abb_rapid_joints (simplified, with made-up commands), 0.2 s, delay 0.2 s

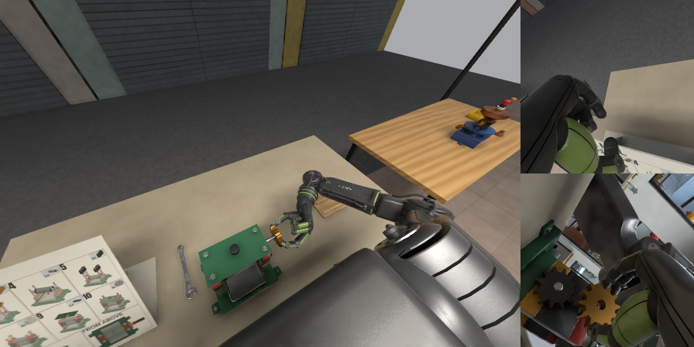R joints 10 57 -32 97 -43 101 -19, 256 -188 927, 3 100 -2, -99 2 -10, 39, tips 15 16 124, 23 71 125, 7 70 125, -10 43 56, -22 42 51. L joints 117 71 -90 125 -106 103 -99, 412 334 1159, 0 0 -100, -83 -56 0, 14, tips 17 -26 106, 17 -68 107, 6 -43 74, -10 -40 66, -21 -39 59. Torso joints 454. Base. Head -28 47. Camera 92 -37 1423, 60 -32 -73, -47 -88 0
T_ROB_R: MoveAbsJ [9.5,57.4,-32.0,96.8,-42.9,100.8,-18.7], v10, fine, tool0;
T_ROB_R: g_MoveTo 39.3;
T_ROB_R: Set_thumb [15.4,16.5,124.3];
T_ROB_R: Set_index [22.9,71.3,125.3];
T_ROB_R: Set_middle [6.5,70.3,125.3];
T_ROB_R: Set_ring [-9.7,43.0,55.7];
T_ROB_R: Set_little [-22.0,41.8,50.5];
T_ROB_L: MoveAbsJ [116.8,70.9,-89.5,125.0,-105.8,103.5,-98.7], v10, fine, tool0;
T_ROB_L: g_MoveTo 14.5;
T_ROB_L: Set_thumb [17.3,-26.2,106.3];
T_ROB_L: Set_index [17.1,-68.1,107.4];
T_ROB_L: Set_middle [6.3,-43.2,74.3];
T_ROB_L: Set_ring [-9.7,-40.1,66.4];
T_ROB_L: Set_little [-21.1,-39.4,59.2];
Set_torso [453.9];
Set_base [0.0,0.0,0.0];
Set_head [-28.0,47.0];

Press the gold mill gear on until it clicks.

T_ROB_R: MoveAbsJ [9.9,56.2,-32.6,98.3,-43.5,99.0,-17.2], v40, fine, tool0;
T_ROB_R: g_MoveTo 24.5;
T_ROB_R: Set_thumb [18.1,52.0,114.0];
T_ROB_R: Set_index [21.2,52.8,120.3];
T_ROB_R: Set_middle [5.5,52.7,118.9];
T_ROB_R: Set_ring [-9.8,42.3,56.0];
T_ROB_R: Set_little [-21.7,41.9,50.4];
T_ROB_L: Set_thumb [17.3,-26.3,106.3];
T_ROB_L: Set_index [16.6,-68.3,108.1];
T_ROB_L: Set_middle [6.3,-43.3,74.4];
T_ROB_L: Set_ring [-9.7,-40.2,66.5];
T_ROB_L: Set_little [-20.9,-39.4,59.3];
Set_base [0.0,0.1,0.0];
